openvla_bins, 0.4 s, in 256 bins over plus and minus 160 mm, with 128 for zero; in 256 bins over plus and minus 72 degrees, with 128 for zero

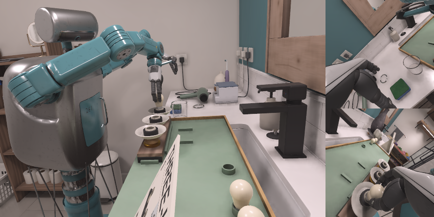R -18 -47 923, 9 95 28, -15 30 -94, 37, tips 16 20 124, 24 72 125, 6 73 125. L 10 -194 1170, 9 96 28, -99 6 14, 96, tips 15 12 123, 21 -106 124, 4 -106 125. Base. Camera 368, -9 -96 -28

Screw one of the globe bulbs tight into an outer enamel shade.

128 129 128 124 90 116 116 128 122 129 128 132 129 128 133 129 128 128 128 128 128 128 255 128 128 128 128 128 128 128 128 128 128 128 128
